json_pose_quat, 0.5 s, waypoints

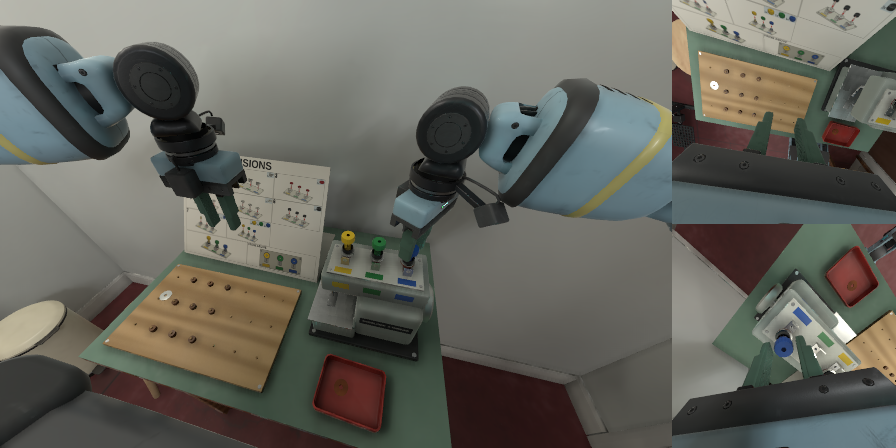R 498 -51 211, 0 0 -100, -83 55 0, 33. L 450 280 250, 0 0 -100, 0 -100 0, 31. Base. Head 13 41. Camera 203 19 505, 73 17 -66, 23 -97 0
{"right": {"position": [0.498, -0.051, 0.211], "rotation": [0.000, -0.473, 0.881, -0.001], "gripper": 0.033}, "left": {"position": [0.450, 0.280, 0.250], "rotation": [0.002, 1.000, -0.001, -0.001], "gripper": 0.031}, "base": [0.000, 0.000, 0.000], "head": [0.230, 0.723]}

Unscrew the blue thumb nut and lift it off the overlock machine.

{"right": {"rotation": [-0.001, 0.025, 1.000, 0.003]}, "head": [0.228, 0.723]}
